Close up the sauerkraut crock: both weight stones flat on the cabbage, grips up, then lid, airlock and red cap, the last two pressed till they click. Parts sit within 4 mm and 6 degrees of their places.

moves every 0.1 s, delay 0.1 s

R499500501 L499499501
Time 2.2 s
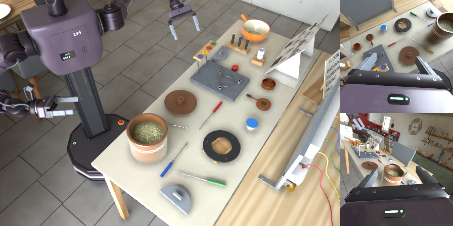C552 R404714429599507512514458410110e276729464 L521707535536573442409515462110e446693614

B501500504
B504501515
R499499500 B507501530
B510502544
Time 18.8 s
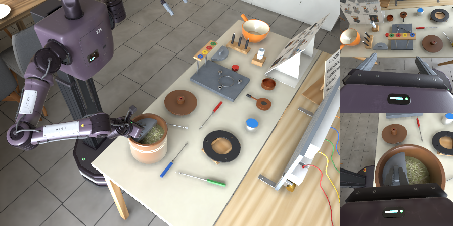C552 R468758435541571557582500442014e365712390 L513707595559573467438515423110e409693629

R498508500
hold
R498501500
hold
R499501500500500500500
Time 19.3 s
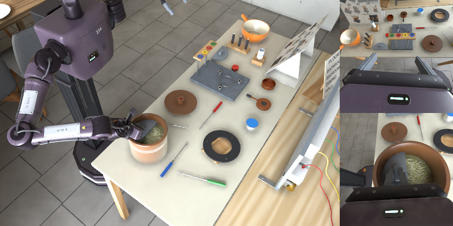C552 R468761435541571558581500442014e365713391 L513707596559573467438515423110e409693629

hold
R499499500
hold
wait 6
R499498500500500500518
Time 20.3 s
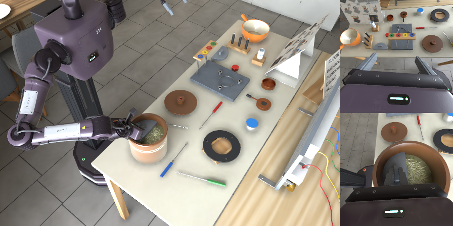C552 R468761435541571558581500442014e365713391 L513707595559573467438515423110e409693629

R499499500
hold
hold
hold
hold
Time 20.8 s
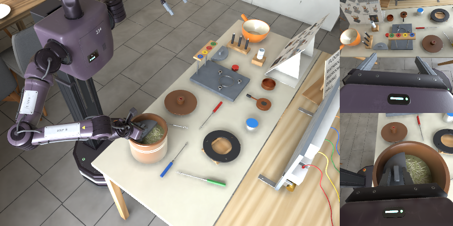C552 R468760435541571558581500442032e365713391 L513707596559573467438515423110e409693629

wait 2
R498490501 L507508501499500500460e499491501
R498479499 L517518503e501487502
R498471492500504500500 L526526505499499500500e511494504
R498468484501509499500 L532531506498499500500e519501505
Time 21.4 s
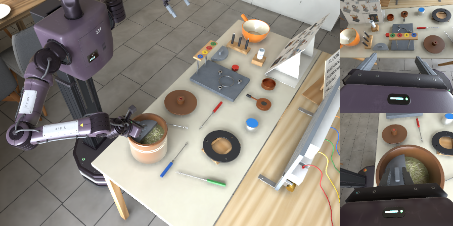C552 R468755434542571557581500441032e365711390 L518712596559573466438514423110e409690629

R496472475502513498500 L534535506498499500500e524503506
R494478469502515498500 L534536506498499500500
R492481466502516498500 L534535506498499500500
R492482466502517498500 L535535506498499501500
